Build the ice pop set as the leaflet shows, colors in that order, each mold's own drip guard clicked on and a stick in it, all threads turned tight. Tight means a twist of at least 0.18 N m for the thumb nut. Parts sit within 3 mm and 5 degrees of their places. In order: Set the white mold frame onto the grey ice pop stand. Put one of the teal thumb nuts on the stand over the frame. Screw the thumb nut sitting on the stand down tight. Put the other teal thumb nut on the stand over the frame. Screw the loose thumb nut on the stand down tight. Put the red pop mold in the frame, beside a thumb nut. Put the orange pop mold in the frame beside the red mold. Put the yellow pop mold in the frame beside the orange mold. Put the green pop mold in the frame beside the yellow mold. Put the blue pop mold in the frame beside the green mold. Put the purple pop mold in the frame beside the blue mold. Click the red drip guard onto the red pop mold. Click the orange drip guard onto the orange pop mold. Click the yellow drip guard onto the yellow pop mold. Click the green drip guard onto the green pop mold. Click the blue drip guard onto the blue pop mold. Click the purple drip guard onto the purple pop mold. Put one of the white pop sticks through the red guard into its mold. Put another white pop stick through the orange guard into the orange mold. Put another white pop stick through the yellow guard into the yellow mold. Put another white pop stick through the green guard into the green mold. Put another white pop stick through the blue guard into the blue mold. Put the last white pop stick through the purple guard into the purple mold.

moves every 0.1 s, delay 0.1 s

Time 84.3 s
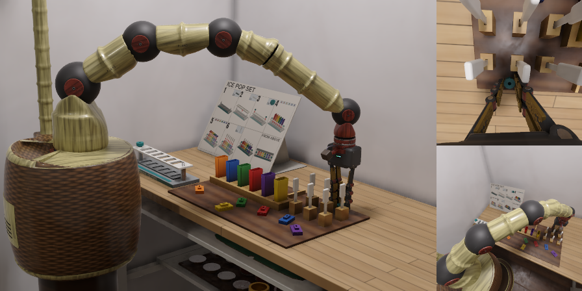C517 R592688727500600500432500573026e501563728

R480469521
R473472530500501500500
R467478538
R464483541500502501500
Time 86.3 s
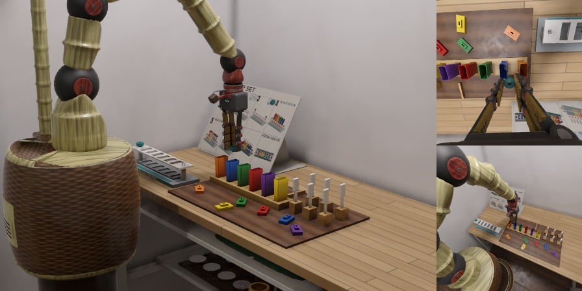C517 R507661789501600499439501579025e444511755

R442492505500501501500
R443496505500502501500
R448504504
R455512504
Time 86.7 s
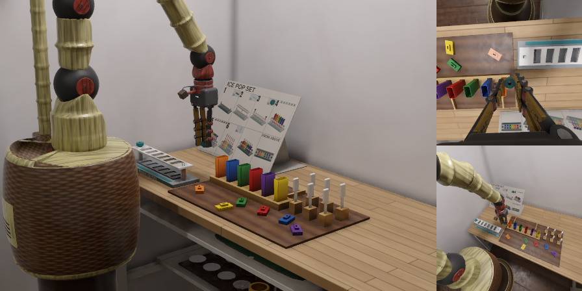C517 R483659791502600499441502580025e431506754

R465519502
R478522501
R489519501501501501500
R496514499
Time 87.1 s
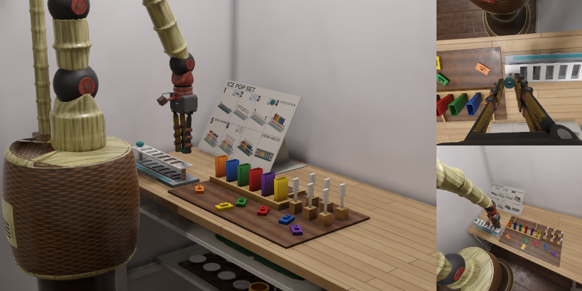C517 R471667793501600499441501581025e431508758

R498507499
hold
R499499499
hold
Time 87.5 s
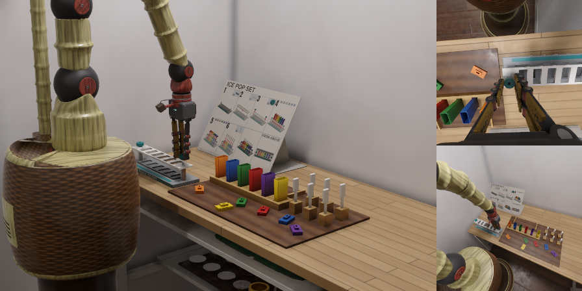C517 R470670793500600499441501581025e432509759

hold
hold
R500499498
R501499497
hold
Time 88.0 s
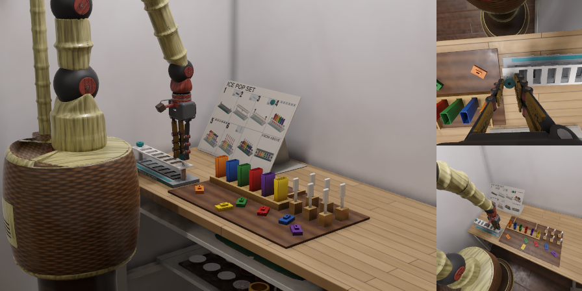C517 R471670793500600499441501581025e432510759

R500499498
hold
hold
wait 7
R498499497500500501500
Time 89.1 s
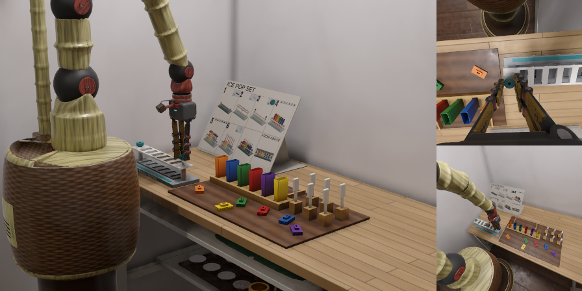C517 R471671792500600499441501581025e432510759

R497500497500500502500
R498502498
R500503499
R501503499
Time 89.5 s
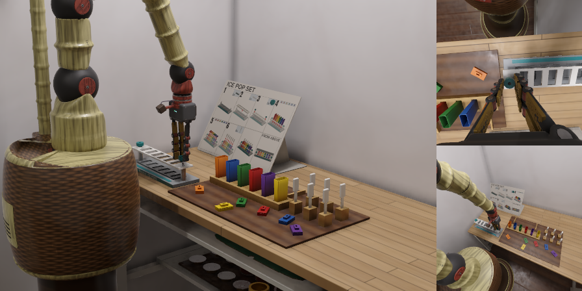C517 R470672792498600499441500581025e433510759

R501501499
R501501500
R500502499
R499503499
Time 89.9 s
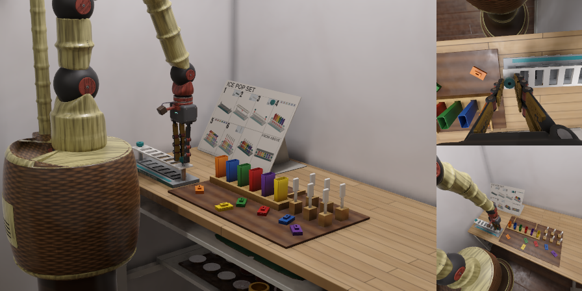C517 R471673792498600499441500581025e435511760

R499504499
R499504499
hold
R500498499
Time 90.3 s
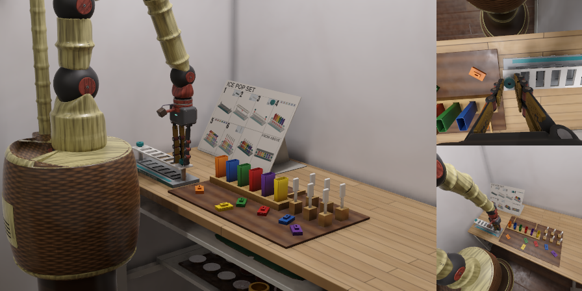C517 R471674792499600499441500581025e435512761

hold
hold
hold
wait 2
R500499499500503500500
